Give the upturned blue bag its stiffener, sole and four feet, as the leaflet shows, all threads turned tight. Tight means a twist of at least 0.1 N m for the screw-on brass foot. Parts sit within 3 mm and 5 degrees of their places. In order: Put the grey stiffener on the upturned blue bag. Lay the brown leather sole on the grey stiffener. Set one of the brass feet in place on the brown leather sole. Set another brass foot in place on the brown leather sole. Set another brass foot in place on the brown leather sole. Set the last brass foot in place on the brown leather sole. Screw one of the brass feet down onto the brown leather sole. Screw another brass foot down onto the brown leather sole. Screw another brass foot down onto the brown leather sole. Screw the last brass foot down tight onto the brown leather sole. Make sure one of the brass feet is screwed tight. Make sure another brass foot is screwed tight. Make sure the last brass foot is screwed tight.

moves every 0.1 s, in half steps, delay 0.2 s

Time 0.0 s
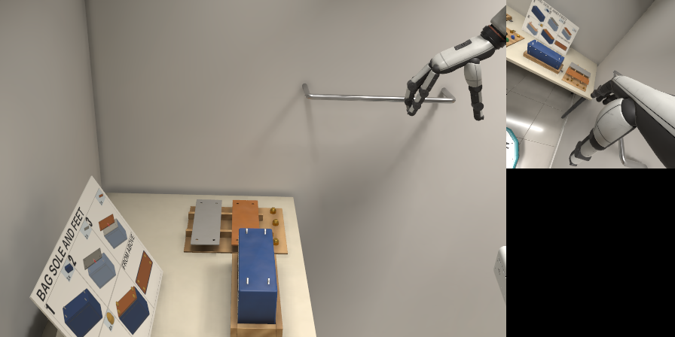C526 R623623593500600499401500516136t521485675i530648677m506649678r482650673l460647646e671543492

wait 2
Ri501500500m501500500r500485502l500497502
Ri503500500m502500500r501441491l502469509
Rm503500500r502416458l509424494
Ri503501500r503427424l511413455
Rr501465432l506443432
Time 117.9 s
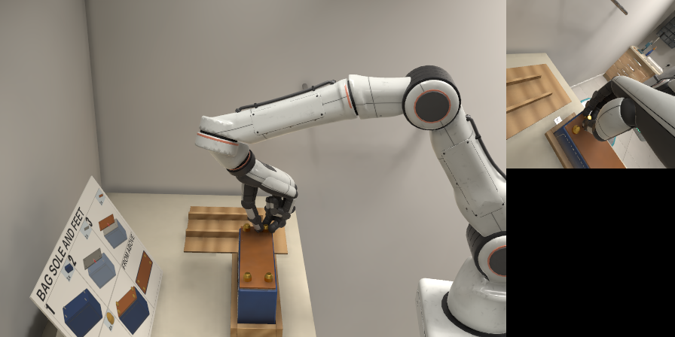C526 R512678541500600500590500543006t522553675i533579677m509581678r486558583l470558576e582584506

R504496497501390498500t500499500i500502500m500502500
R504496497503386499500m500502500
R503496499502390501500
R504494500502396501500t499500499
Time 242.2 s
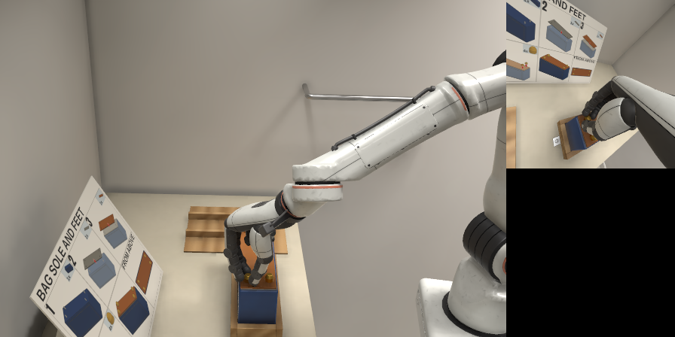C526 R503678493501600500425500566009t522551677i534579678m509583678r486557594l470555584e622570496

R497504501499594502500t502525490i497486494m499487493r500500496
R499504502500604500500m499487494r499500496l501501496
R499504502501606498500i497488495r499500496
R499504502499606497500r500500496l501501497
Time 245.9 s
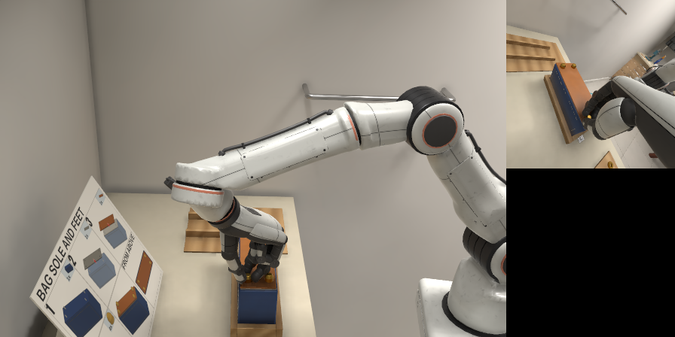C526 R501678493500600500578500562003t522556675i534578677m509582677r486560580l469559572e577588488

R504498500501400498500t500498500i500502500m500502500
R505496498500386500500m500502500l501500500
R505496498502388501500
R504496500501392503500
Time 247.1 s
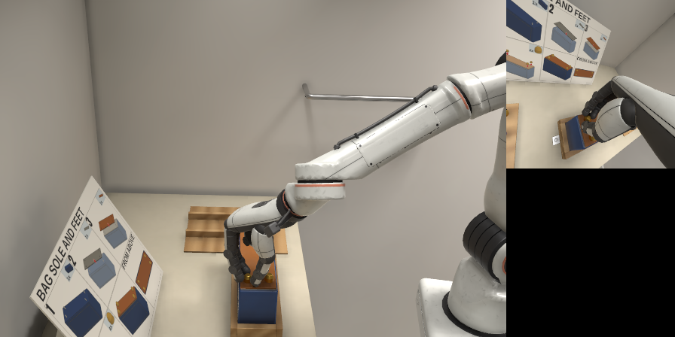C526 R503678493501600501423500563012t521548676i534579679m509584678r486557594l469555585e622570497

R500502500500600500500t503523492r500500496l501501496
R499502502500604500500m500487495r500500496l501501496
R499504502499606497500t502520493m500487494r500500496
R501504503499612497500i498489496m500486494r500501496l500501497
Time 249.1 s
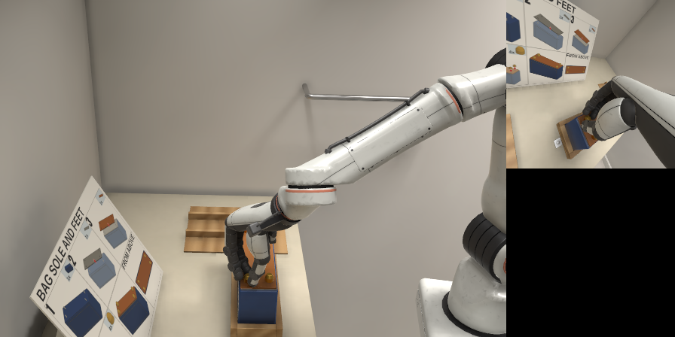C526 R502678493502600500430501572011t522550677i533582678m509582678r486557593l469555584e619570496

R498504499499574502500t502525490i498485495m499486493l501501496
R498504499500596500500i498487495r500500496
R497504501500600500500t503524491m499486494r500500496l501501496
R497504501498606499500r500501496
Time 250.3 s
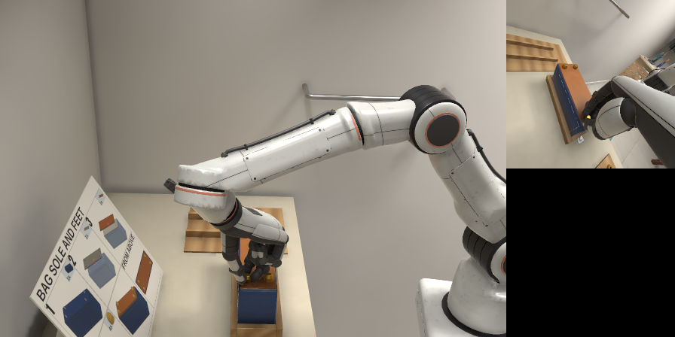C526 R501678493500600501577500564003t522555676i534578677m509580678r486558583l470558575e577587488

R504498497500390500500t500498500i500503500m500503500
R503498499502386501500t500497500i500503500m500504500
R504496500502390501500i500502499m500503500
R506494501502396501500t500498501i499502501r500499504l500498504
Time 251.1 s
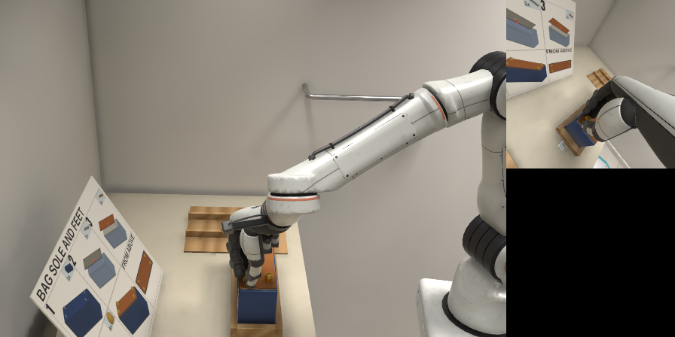C526 R502678493501600500453500588013t522549677i533583678m509585678r486557589l470556581e612571493

R502504501498496503500i500495500
R502504501499548502500t499508497i499497498m500495497r500500499l500500499
R500504500499584502500t502519494i498494497m500489496r500500496l501501497
R497504501500600500500t504528489i497490495m499484493l501501496
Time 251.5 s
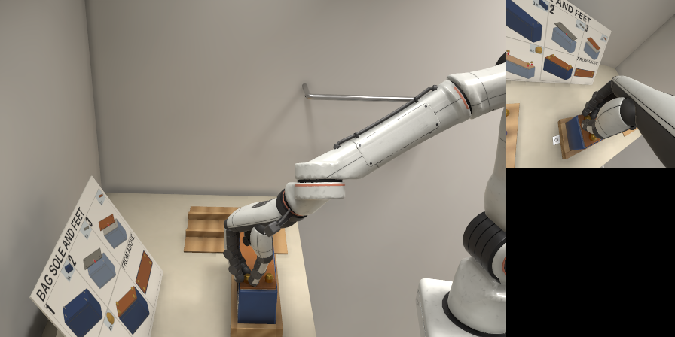C526 R502678493500600500424500565008t522551677i534579679m508584679r486557594l470555585e622570497

R499502502500602500500i497489496r500500496l501501496
R499504502501606498500r500500496l501501496
R499504502499610497500i498489496r499500496
R498506503499616497500t501523491r499500496l500501497
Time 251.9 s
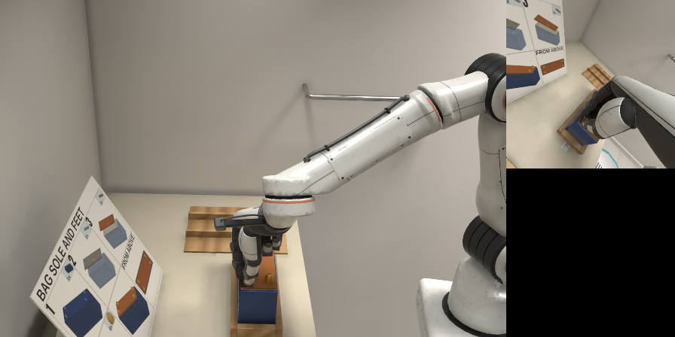C526 R502678493499600500483500599003t523555676i533578677m508581678r486557590l470556581e604573490

R500508504498618499500i498490496r500501496l500501497
R501508503498594499500
R502508501497550498500t500522492r500501496l500501497
hold
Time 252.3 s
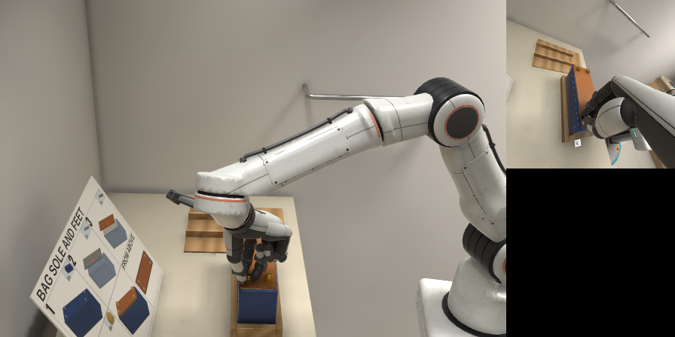C526 R501678493499600501563500578000t524557675i534576677m508581678r486557585l470558577e582584487

R504508500498502499500
Rt500521492r499502498l500501498
Rt500512496i499495498m500492497r500501499l500500499
R504504500t500501500i500499500m500499500r500500501l500500501
R504502500500478500500t500499500i500501500m500501500
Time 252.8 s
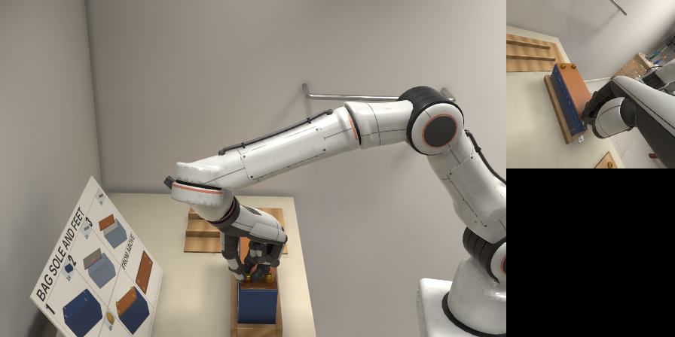C526 R501678493500600500578500563000t524557676i533576677m507581678r486559581l469559573e577588488

R504500500500432500500t500499500i500502500m500502500r500499501
R505500498500396500500t500499500i500502500m500503500
R505498498502386501500t500498500i500503500m500503500
R505498498502388501500t499496500i500504500m500505500
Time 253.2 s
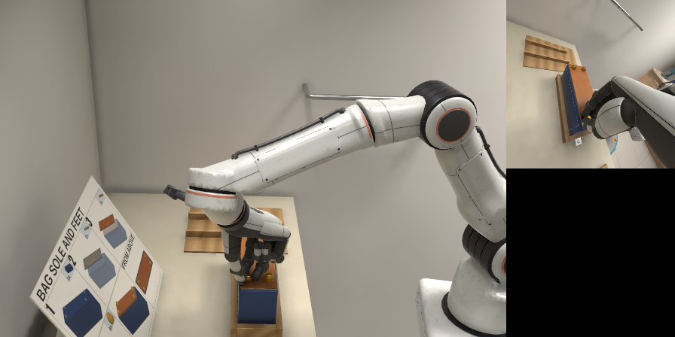C526 R501678493500600500562500578004t524555676i534578677m507582678r486558582l469559574e582584487

R504498500502392501500t499496499i499504500m500503500
R504496500502396501500t497498500i500503501m502497500r500499512l501496510
R506496501501398503500t497498501i500503501
R505496503501400503500t498497501m501495500
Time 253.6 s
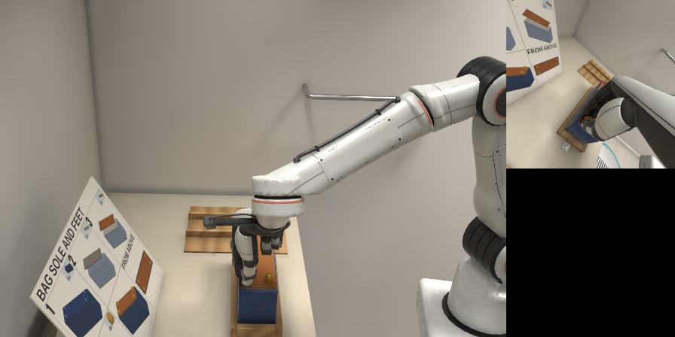C526 R502678493501600500474501596013t524551676i533583677m507587678r486558582l469559574e603574490

R505498503501428503500t500503499i500498499m500498499r500501502l501500502
R503502502500468504500t501514496i499492498m499495497r500501497l501501498
R500504500498520503500t502524492i498488496m499491495r500500496l501501496
R497502501499566502500t502523491i498489496m499490495r500500496
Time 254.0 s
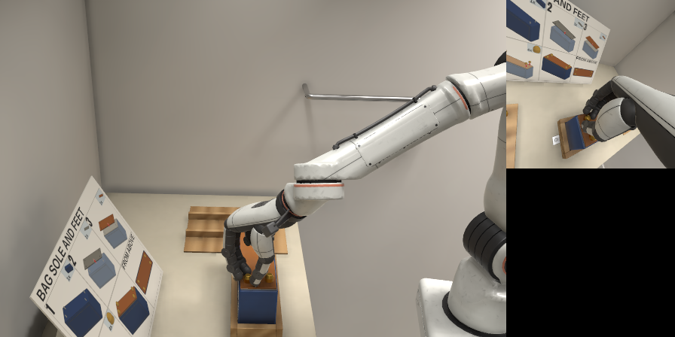C526 R503678493501600501423500564011t522550676i534584678m509583678r486557593l470555584e621570496

R497502501500592500500t502521492m500489495r500500496l501501496
R497504501500602500500t502517494i498492497m500492497r500500496l501501497
R497504501500604500500t501512496i499494498m500494498r499500496l500501497
R496504503499608497500r499501496l500501497
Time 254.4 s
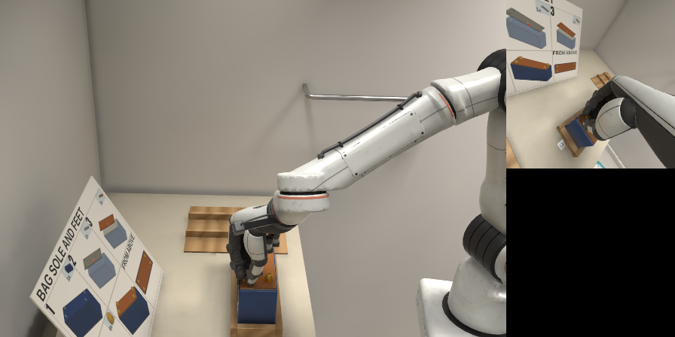C526 R503678493500600500463500593003t522555675i533580677m508581676r486557588l470556579e613571493

R498506503499612497500l500501497
R498506503498614499500t501509497i499497499m500496498r500502498l500501498
R500506504498616499500t501505499i499499500m500498499
R501504503499578497500t500502500i500499500m500499500r500501500l500500501
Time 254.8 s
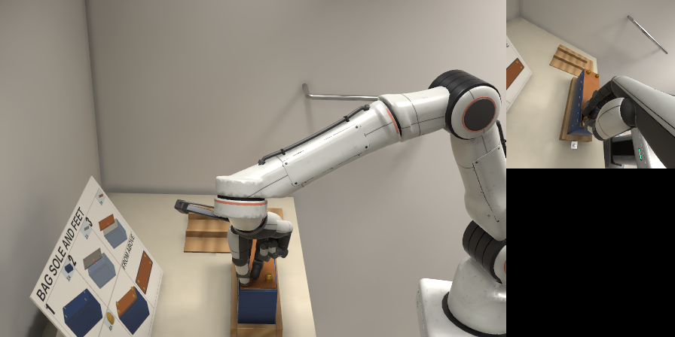C526 R502678493499600500542500591004t521555675i534579677m508581677r486558584l470558575e591579487

R501500503t500500499i500499500m500500501r500499501
R503498502498466499500t500499500i500501500m500501500
R504498500498414499500t500499500m500501500
R505496498500390500500t500499500i500502500m500502500
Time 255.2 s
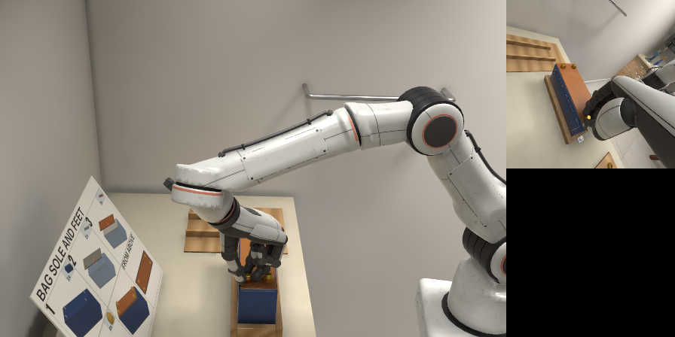C526 R501678493500600501575499566006t521553675i534580677m508582677r486558584l469558576e577588488

R503496499502386501500
R503496499501390503500i500500499
R504496500501396503500
R506494501501398503500t500501501i500499501m501502501r500499510l501497509
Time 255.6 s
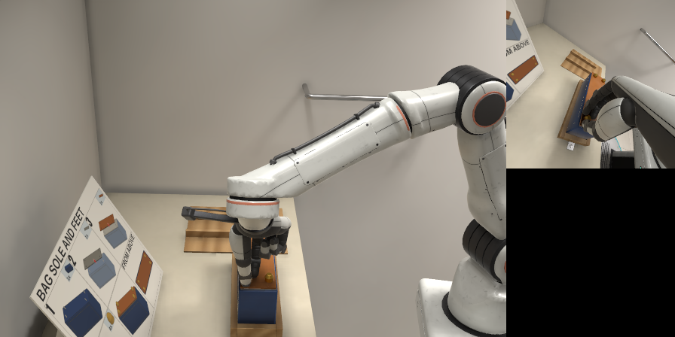C526 R502678493501600500504500600010t521552675i534582677m508584677r486558584l469558576e595577488

R505496503501402503500t500496502i500500502
R503498502501410503500t500496501i500499501
R503500502501442503500i500496500
R503502504501488503500i500495500
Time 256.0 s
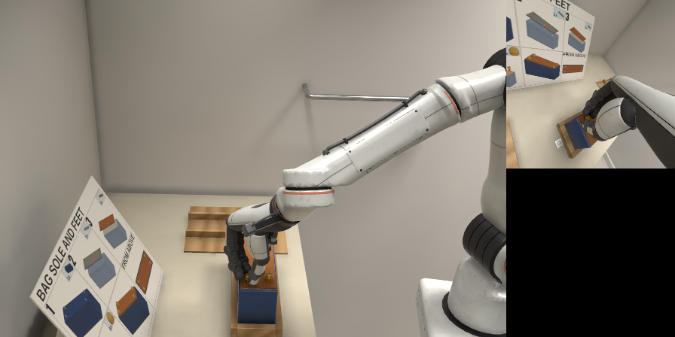C526 R502678493501600500434501575012t522550676i534582678m509585678r486557593l470555584e616570494

R501504503499540502500i500495500
R499504502499580502500t500506499i499499499m500497499r500500499l500500499
R498502499499598502500i499499499r500501497l500501497
R500502500500604500500t501508499i499499499m499496499r500500496l501501497
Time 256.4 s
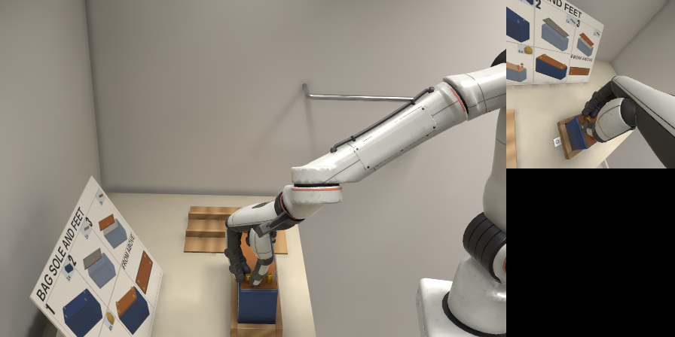C526 R503678493500600500431500572013t521548676i534578679m509585678r486557594l470555585e620570496

R499502502499606497500t501506498i499498499m499495498r500500496l501501497
R499504502499608497500i499497499r500501496l500501497
R501504503499614497500t500506498i499496499m500495498l500501497
R502504501498618499500r500501497
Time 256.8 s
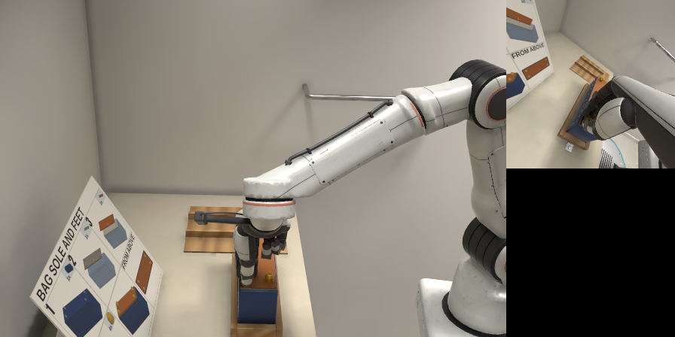C526 R502678493499600500509500600006t522553676i533578677m509584678r486557590l470556581e600575489

R502502501497606498500t500504499i500498499m500497499r500500499
R502500501497560496500t500501500i500500499m500499500r500500501l500500501
R503498499499504497500t500499500i500501500m500501500
R504496497500444500500t500498500i500502500m500502500r500500501
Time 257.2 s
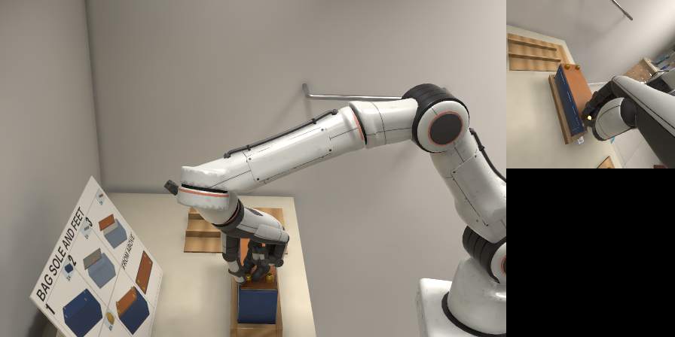C526 R501678494500600501576500565006t521553675i534577677m509584677r486558587l470557579e579586487

R504494497500402500500t500498500i500503501m500502500
R505494498500388500500i500502500
R505496498500388500500
R504496500502390501500m500499500
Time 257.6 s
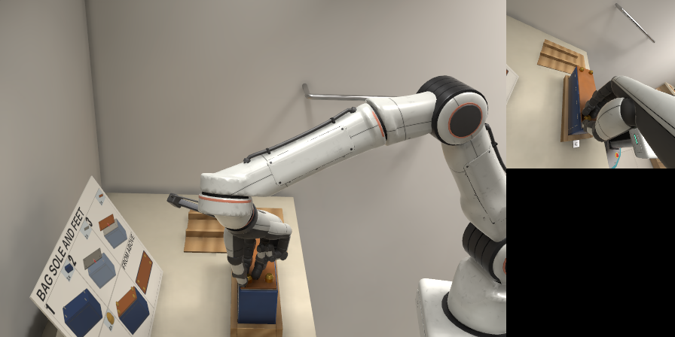C526 R502678493501600500538500592011t522551676i534581678m509586678r486558588l469557580e586582487

R504494500501396503500t500499501i500499500r500499505l501498505
R504494500501400503500i500496500m500495500
R505496503501402503500t500498500
R503498502501420503500t500498500i500496500m500495500l500500501
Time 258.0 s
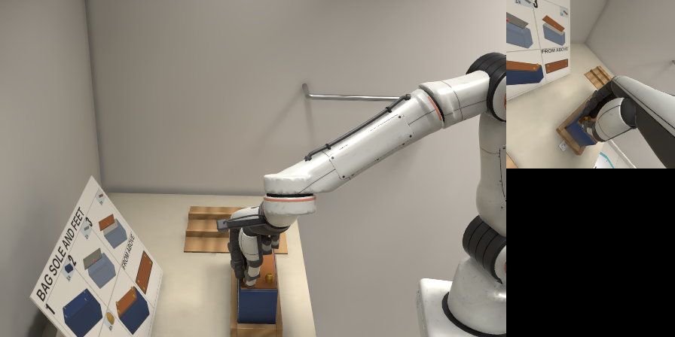C526 R502678493501600500459501591012t521550676i534581678m509585678r486557591l470556583e608572492

R503502502499460502500t500505499i499499499m500499499l500500499
R502504501499508502500t501515496i498495497m500495497r499501497l500501497
R500504500499558502500t502525492i497490496m499491495r500500496l501500496
R498502499499588502500t502521493r500500496l501501496
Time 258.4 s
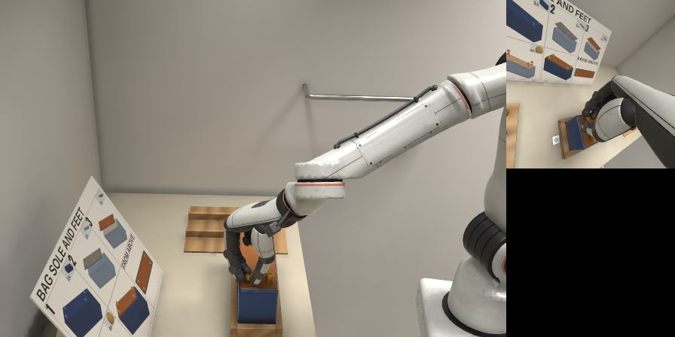C526 R503678493501600500423500563010t522549676i534578678m509581678r486557593l470555585e622570497

R497502501500600500500t502516495i498492497m500492496r500500496l501501496
R499504502500604500500t502509497i499494498m500494498r500500496l501501496
R499504502500608500500t502505499i500497499m500497499r500501496l500501497
R499506502499610497500
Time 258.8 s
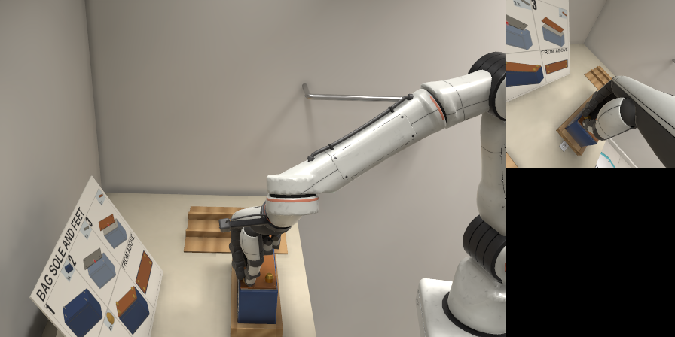C526 R502678493499600500477500597004t520554675i533577677m508581677r486557588l470556579e609572492

R499506502497616496500t502502499i500499499m500498499r499501499
R501506503497618498500t502502499r499501501l500500502
R501506503498586499500r500500502
R500504500499540497500i499498500m500499500r500500503
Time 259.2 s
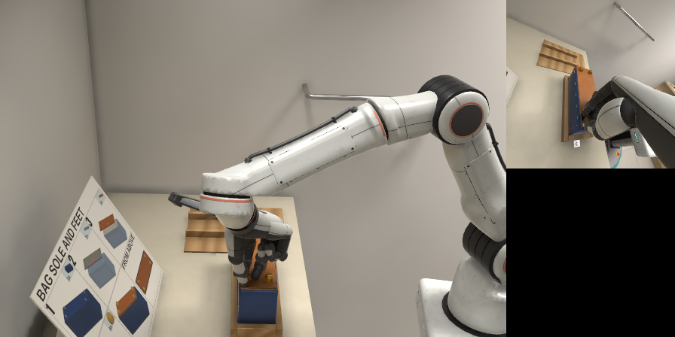C526 R502678493499600500557500582005t521553676i534578677m508582677r486558585l470557577e586582487

R501504498499510497500i499499500l501499501
Ri499498500l501499501
hold
R502502501t500501500i500499500
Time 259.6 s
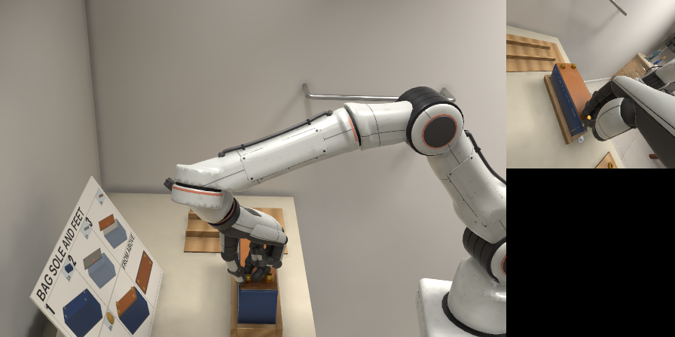C526 R501678493500600501578499563006t521553675i534579678m508582677r486558588l470557579e577588488

R502500501t500499500i500500499m500501500l500501499
R503498499499470502500i500501500
R503496499500422500500t500498500i500502500m500502500
R505494498500394500500t500498500i500503500m500503500
R505496498502386501500
R504494500502388501500m500501500
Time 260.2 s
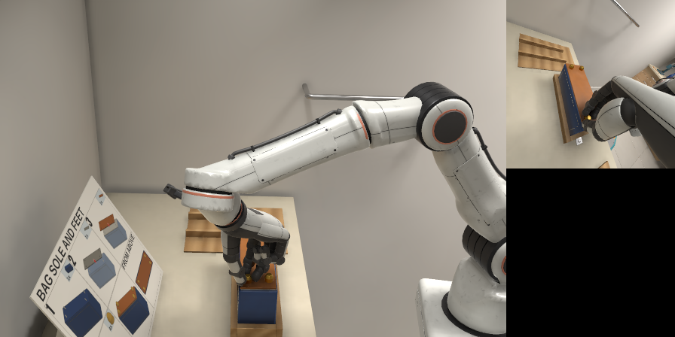C526 R502678493501600500558500581009t521551676i534580678m508583677r486558588l469557579e583584487

R504494500502394501500i500501500l500500501
R504496500501398503500t500501501i500498501m501498501r500499506l501498506
R504496500501400503500t500502501i500497501m501497501
R505496503499404502500i500496500m501496500
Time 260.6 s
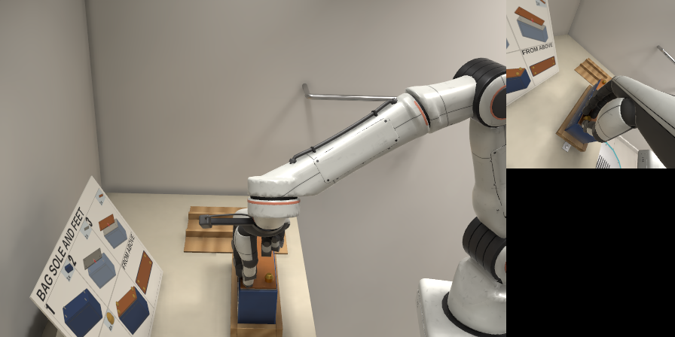C526 R502678493502600500479500598012t521550675i534582677m508585677r486558588l469557579e604573490

R503500504499434502500t500504501i500494500m500499500r500500501
R501502503500478504500t500501499i499498499m500498499
R500504500498530503500t501509497i498495498m499496498r500500497l500501498
R500504500499574502500t501506498i499498499m500497499r500500496l500501497
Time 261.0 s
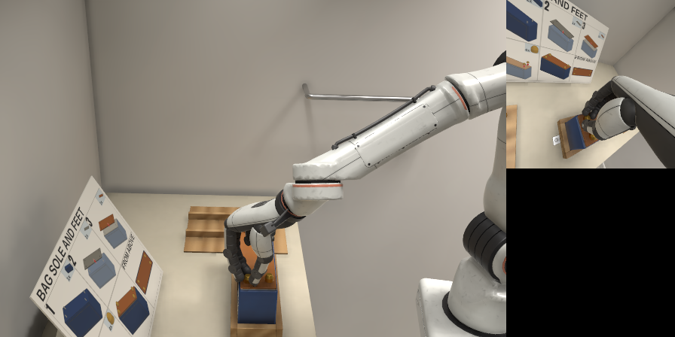C526 R503678493502600500426501567009t522551677i534580678m509583678r486557594l470555585e622570496

R499504502500596500500
R499504502500604500500t501504499r500501497l500500498
R499504502500606500500i499498499
R499504502499610497500l501500499
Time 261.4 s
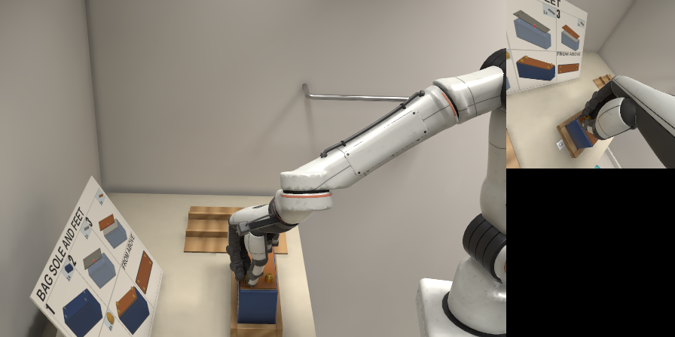C526 R502678493499600500457500590006t521553676i534578678m509582678r486557591l470556582e612571493

R499504502499612497500
R499506502499614497500
R499506502497610498500t501504499
R502502501497572498500t500501500i500499500m500499500
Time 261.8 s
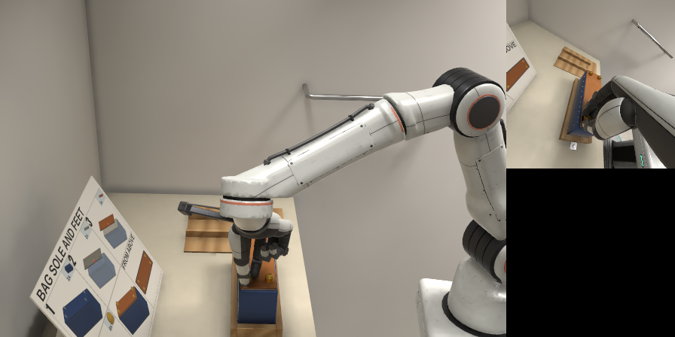C526 R502678493499600500536500593007t521553676i533578678m509583678r486558589l470556581e590580487

R502498501498520499500t500499500i500501500m500501500l499500500
R503496499500456500500t500498500
R504496497501408498500t500498500i500502500m500502500
R505494498501388498500t500497500i500502500m500503500l501500500
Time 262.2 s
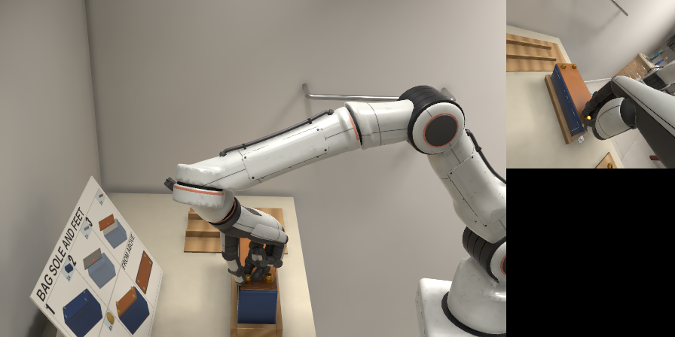C526 R501678493500600500576500564008t521552676i534579678m509583678r486558589l470556581e578587488

R503496499500386500500t500497500i500503500m500504500
R503496499501392503500m500502500
R504494500501396503500t500501500i500499500m500499500r500499504l501499503
R506494501501400503500t500505500i500495500m500495500r500499505l500499504
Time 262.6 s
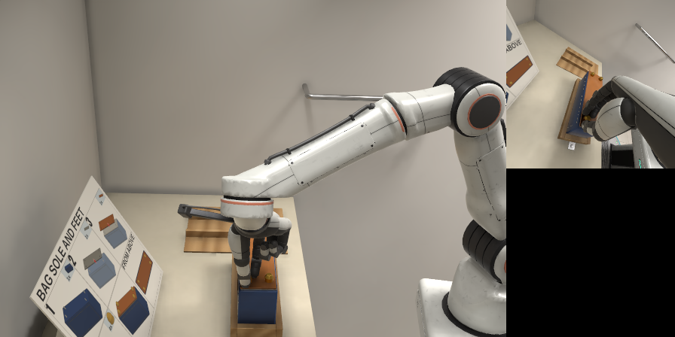C526 R502678493501600500510500599014t521549676i534582678m509586678r486558589l469556581e595577488

R505496503501402503500i500494500m500494500
R505498503501414503500t500504500i500494500m500494500
R503502502501452503500t500501499i500498499m500499499
R502504501499498502500t501511496i498494497m499496497r500501498l501501498
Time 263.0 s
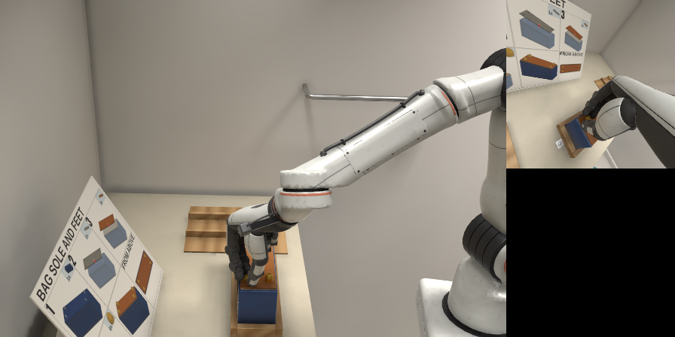C526 R502678493501600500438501578009t521551677i534580679m509583678r486557593l469555585e617570495

R500504500499548502500t502521492i497489495m499492495r500500496l501501496
R499502502499584502500t502515495i498491497m499493497r500500496
R497502501499600502500t502509498i499494498m500496499r500500496l501501496
R497504501498604499500t502502500i499498500m500498500r500501496l500501497
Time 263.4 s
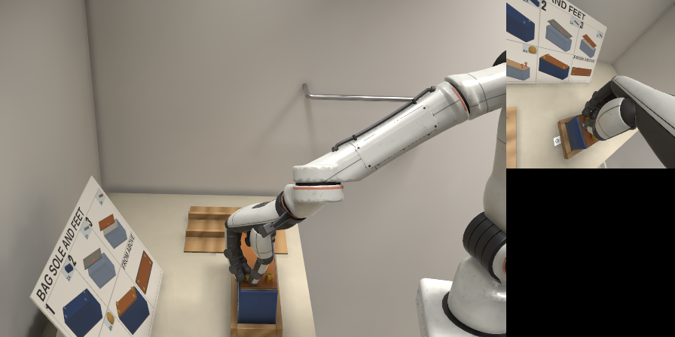C526 R503679493501600500428500569006t521553676i534578678m509582677r486557593l470556584e619570496

R499504502499608497500i499500500
R499506502499610497500m500498499r499501500
R499506502499616497500t502504499i499498499m500497499l500500501
R501506503498616499500
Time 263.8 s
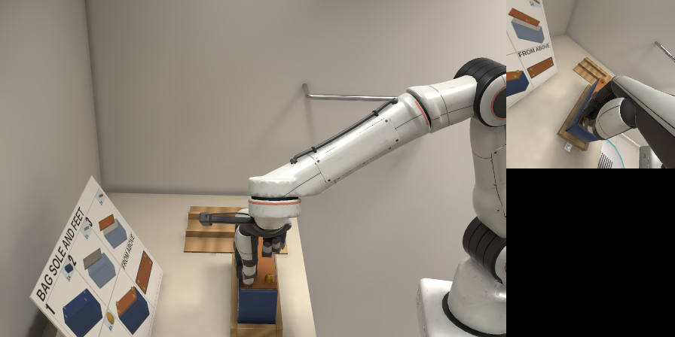C526 R502678493499600500492500600004t520554676i534577678m509582678r486558587l470557579e599575489

R501506503498598499500t501502500i500498500m500498500
R502502501497550496500t499500500i500500501m500499500r501500499l500500499
R503500499497492496500t500499500i500501500m500501500
R503498499498434499500t500498500i500502500m500502500
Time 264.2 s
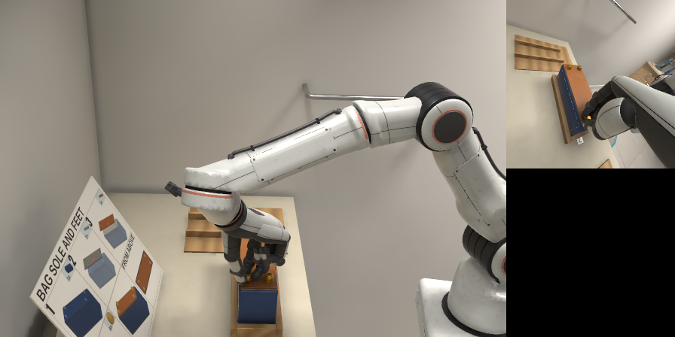C526 R501678493499600501574500567005t521554676i533577678m509582678r486558588l469557580e579586487

R504498497500398500500t500497500i500503500m500503500
R505496498502386501500t500497500i500503500m500503500
R504496497502388501500t500497500i499503500m500504500
R504494500501394503500t500499500i500503499m500502500
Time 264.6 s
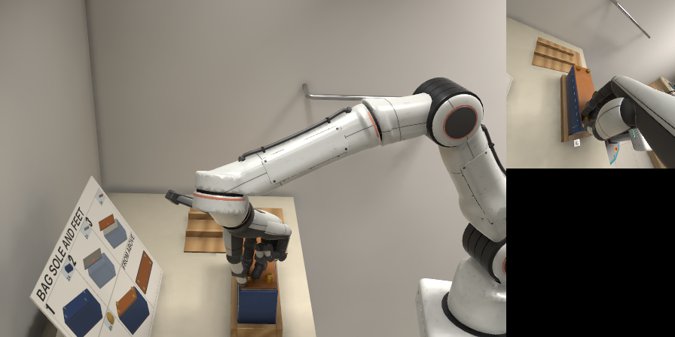C526 R502678493501600500544500590009t521551676i534580679m509584678r487558587l469557579e586582487

R504494500501396503500t501502500i500496499m500497500r499499507l501498506
R506496501501398503500t501504501i500495500
R505498503501400503500i500496500m500495500l501499505
R503498504501428503500t500504500i500498500m501500500
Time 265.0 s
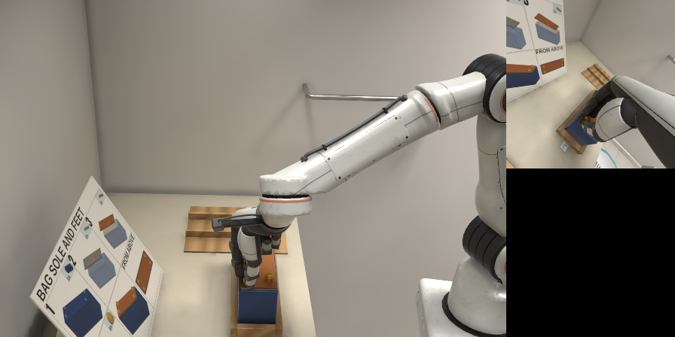C526 R502678493501600500474500597014t521549676i533583678m509587678r487558587l469557579e609572492

R503502502499468502500t500505498i499497499m500498499
R502504501499520502500t499506498r500500498l500500498
R499504502499566502500t499506498i499496499m500496499r500500496l500501497
R499504502499594502500
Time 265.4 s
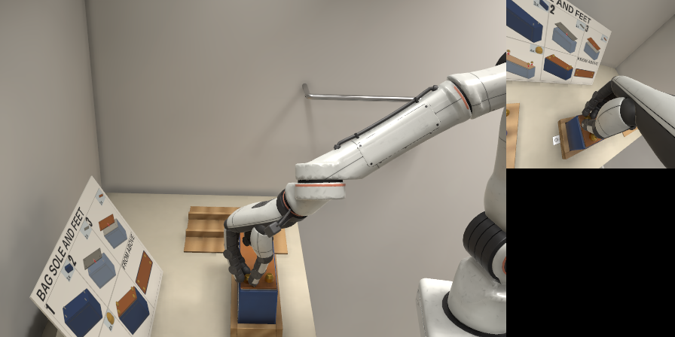C526 R503678493501600500422500563007t522553677i534579678m509584678r486557594l470555585e622570497

R499504502500604500500l501501498
R499504502499604497500m500495498r500501498
R499504502499608497500
R501504503499612497500
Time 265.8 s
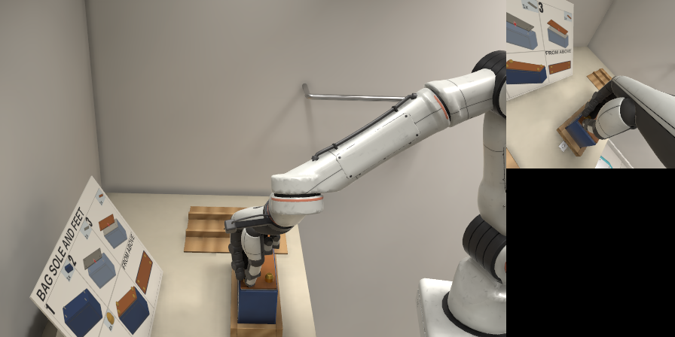C526 R502678493499600500472500596005t521553676i533577678m509584678r486557590l470556582e608572491

R502504501499616497500
R502504501498616499500
R502506501497580498500
R503504499
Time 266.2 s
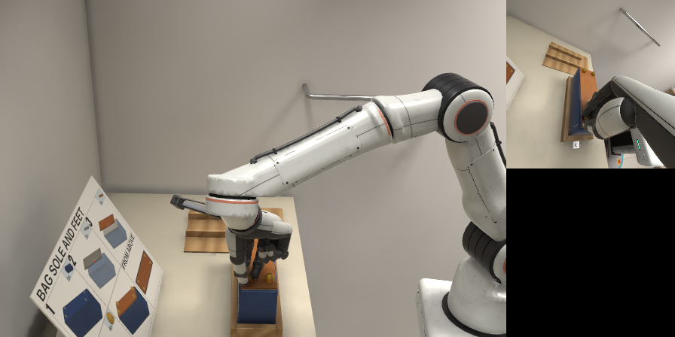C526 R502678493499600500542500591005t521553676i533577678m509583678r486558589l470557581e585582487

R504504497498506499500
hold
hold
R504502497t502504499i500499500m499496499
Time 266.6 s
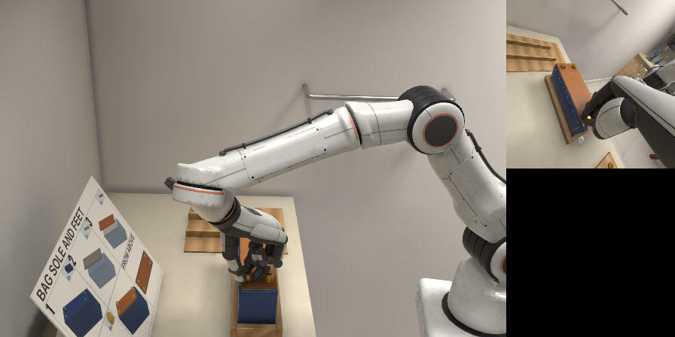C526 R501678494500600500578500563005t521554676i533577678m509583678r486558589l470557581e577587488

R504498497498494499500t501502500m500498500
R504496497500452500500t500499500i500501500m500501500
R504496497500408500500
R505496496502388501500t499498500i500502500m500502500
R504496497502386501500t499497500i499501499m500503500
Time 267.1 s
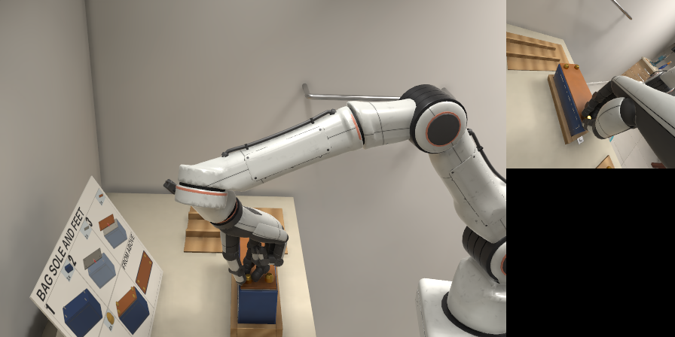C526 R501678493500600500568500574006t522553677i534577678m509583678r486558589l470557581e580585487

R504496500502390501500t499496500i499503499m500505500
R504496500502396501500t500499500i500500499m500501500r500499504l500499503
R504494500502398501500t501505500i500501500m500496500r500499505l500499504
R503494502501402503500i500502500m500495500
